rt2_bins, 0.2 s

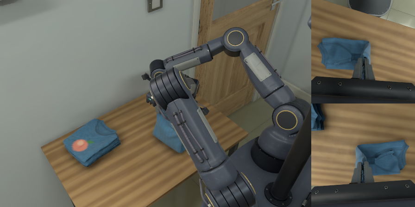R 556 -46 179, 0 0 -100, 0 -100 0, 5. L 421 -44 180, 7 1 -100, 0 100 1, 4. Base. Camera -76 630 1105, 50 -52 -69, -73 -68 -2

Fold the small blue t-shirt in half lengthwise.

0 129 108 123 133 128 128 245 128 109 123 132 127 128 245 128 128 128
